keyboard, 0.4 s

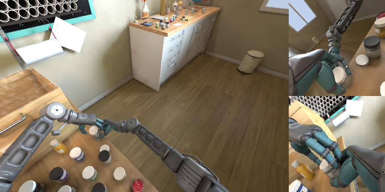R -271 649 341, -78 37 -50, -54 1 84, 41, tips 15 18 124, 24 74 125, 6 74 125, -10 40 63. L -277 605 336, -1 100 1, -93 0 -36, 63, tips 15 -8 124, 24 -86 125, 7 -85 126, -10 -40 66. Base. Camera 678, 0 71 70, 100 0 0

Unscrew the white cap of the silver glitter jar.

R> x15 thumb 0 1 -1 index 0 -3 -1 middle 0 -3 0 ring 0 0 -4 L> d2 s1 x29 thumb 0 -17 0 index 0 16 0 middle 0 13 0
